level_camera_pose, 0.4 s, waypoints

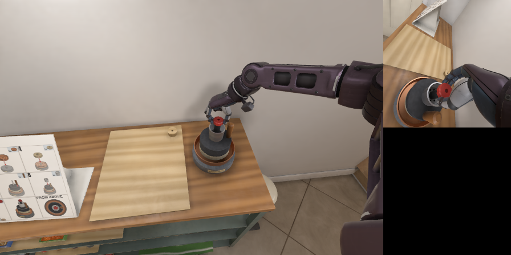R 90 442 425, 9 100 -3, -94 9 34, 30, tips 12 18 104, 21 59 105, 6 61 105, -8 34 50, -18 33 45. Base. Camera 664, 0 75 67, 100 0 0
R522610356509600497406509534030t500500500i500500500m500500500r500500500l500500500 B500500500

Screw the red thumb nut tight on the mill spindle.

R522611356505600492444509582015t502510498i499494499m499493498r500501498l500501498
